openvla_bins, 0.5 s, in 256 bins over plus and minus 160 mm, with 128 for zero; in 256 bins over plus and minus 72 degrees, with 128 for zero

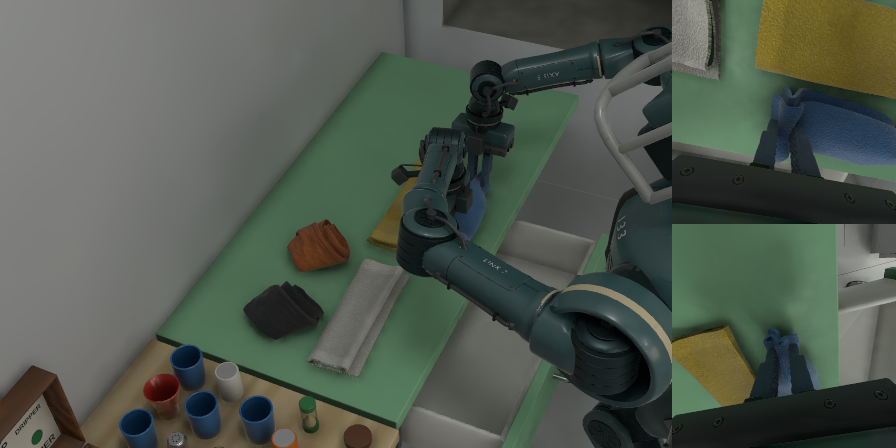R 276 -90 2029, 0 82 57, 88 27 -39, 14. L 205 18 1931, 8 73 68, 46 -64 62, 16. Base. Camera 2174, -8 -72 -68

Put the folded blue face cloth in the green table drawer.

145 128 101 128 128 128 21 143 126 101 128 128 128 24 128 128 128
